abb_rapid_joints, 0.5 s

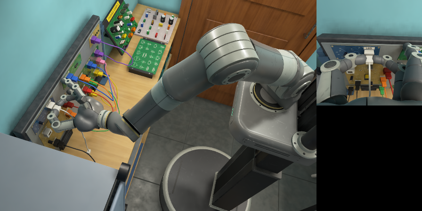R joints -48 52 -17 111 58 -66 106, 738 273 1179, 98 0 -19, 0 -100 0, 11, tips 0 -18 156, 30 95 176, 0 16 159, -30 95 176. Torso joints 986. Base. Camera 341 651 1946, 8 -56 -83, -94 -31 11
MoveAbsJ [-48.2,51.6,-16.8,110.7,58.1,-65.7,106.2], vmax, fine, tool0;
g_MoveTo 11.2;
Set_thumb [0.0,-18.2,156.4];
Set_index [30.3,95.1,176.1];
Set_middle [0.0,16.3,159.2];
Set_ring [-30.3,94.5,176.0];
Set_torso [985.8];
Set_base [0.0,0.0,0.0];

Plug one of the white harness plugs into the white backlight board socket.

MoveAbsJ [-48.2,51.5,-16.8,110.8,58.2,-65.6,106.1], vmax, fine, tool0;
g_MoveTo 14.3;
Set_thumb [0.0,-21.0,156.7];
Set_index [30.3,94.8,176.3];
Set_middle [0.0,18.0,159.6];
Set_ring [-30.3,95.2,176.1];
Set_base [-0.2,0.0,0.0];
